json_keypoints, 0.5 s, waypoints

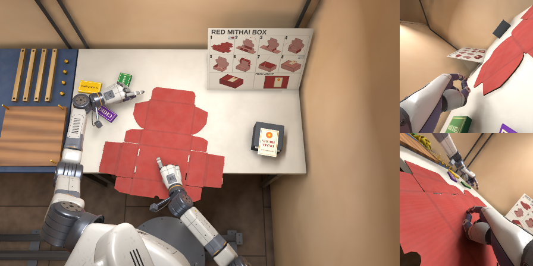R 373 118 784, 26 26 -93, 65 66 36, 0, tips 33 79 94, 29 113 120, 5 40 64, -10 37 58, -22 38 54. L 613 414 824, 59 -26 -77, -49 64 -59, 0, tips 33 -78 95, 29 -109 121, 6 -40 64, -9 -37 59, -22 -38 54. Base. Camera 201 -120 2188, 27 12 -96, 43 -90 0
{"right": {"points": [342.1, 87.0, 896.3, 366.3, 111.1, 780.8, 379.4, 124.4, 788.0], "thumb": [32.7, 78.7, 93.6], "index": [28.6, 113.1, 119.7], "middle": [5.4, 40.0, 64.0], "ring": [-9.8, 37.3, 58.5], "little": [-22.2, 37.9, 54.4]}, "left": {"points": [543.1, 444.6, 916.4, 608.6, 420.1, 818.4, 618.3, 407.3, 830.2], "thumb": [33.0, -78.4, 94.5], "index": [29.2, -109.5, 121.2], "middle": [5.6, -40.2, 64.1], "ring": [-9.4, -37.4, 59.1], "little": [-21.9, -37.5, 54.3]}, "base": [0.0, 0.0, 0.000]}

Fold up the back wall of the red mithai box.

{"right": {"points": [335.6, 76.7, 911.2, 358.5, 94.6, 794.4, 372.3, 107.6, 800.8], "thumb": [31.7, 73.3, 100.0], "index": [28.8, 99.7, 124.8], "middle": [5.3, 40.0, 63.9], "ring": [-9.8, 37.4, 58.4], "little": [-21.8, 37.5, 54.0]}, "left": {"points": [529.1, 455.2, 925.8, 597.2, 419.5, 833.1, 605.9, 407.2, 846.4], "thumb": [32.9, -78.1, 95.3], "index": [29.2, -109.7, 121.2], "middle": [5.6, -40.2, 64.4], "ring": [-9.5, -37.4, 59.0], "little": [-21.7, -37.6, 54.5]}}
